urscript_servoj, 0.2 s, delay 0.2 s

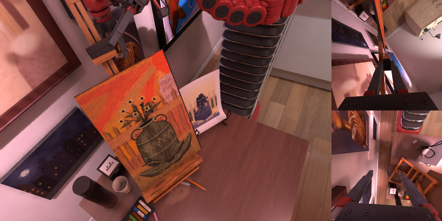R joints 68 37 -29 5 21 -39 -1, 622 -356 419, 0 0 -100, 0 100 0, 80. L joints -11 26 -26 15 -51 -30 -5, 736 -200 575, 88 -13 -46, 35 84 42, 21. Torso joints 764. Camera 1025 206 853, -44 -41 -80, -53 84 -14
servoj([1.1844, 0.6485, -0.5140, 0.0811, 0.3647, -0.6882, -0.0096]) # right
rq_move(0) # right
servoj([-0.1924, 0.4617, -0.4512, 0.2692, -0.8886, -0.5181, -0.0941]) # left
rq_move(187) # left
set_torso([0.764])

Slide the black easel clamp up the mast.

servoj([1.1825, 0.6487, -0.5133, 0.0806, 0.3649, -0.6880, -0.0096]) # right
servoj([-0.2030, 0.5004, -0.4320, 0.2511, -0.8014, -0.5312, -0.0523]) # left
rq_move(94) # left
